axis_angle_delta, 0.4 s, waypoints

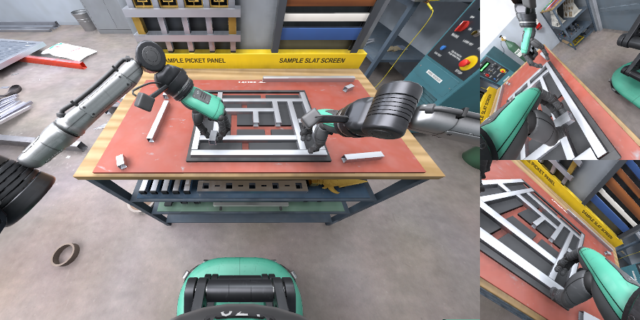R 483 -195 77, 0 1 -100, 100 6 0, 30, tips 15 24 124, 24 69 126, 7 69 125, -10 41 65, -22 39 58. L 511 76 78, 0 1 -100, 9 100 1, 16, tips 15 -30 124, 23 -61 125, 6 -61 124, -10 -42 56, -22 -42 51. Base. Head 0 41. Camera 194 0 426, 55 0 -83, 0 -100 0

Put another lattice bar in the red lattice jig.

right position: -0.4 -9.9 0.0; rotation: -0.12 -0.03 0.99 1.5; gripper: 3.0; thumb: 0.0 0.0 0.0; index: 0.0 0.0 0.0; middle: 0.0 0.0 0.0; ring: 0.0 0.0 0.1; little: 0.1 0.0 0.2
left position: 0.5 -8.6 -1.2; rotation: -0.10 -0.01 1.00 4.6; gripper: 0.1; thumb: 0.1 -1.1 -0.3; index: 0.0 0.5 -0.1; middle: 0.0 0.5 -0.2; ring: 0.0 -0.1 -0.1; little: 0.1 0.1 0.1
base: 0.0 0.0 0.0
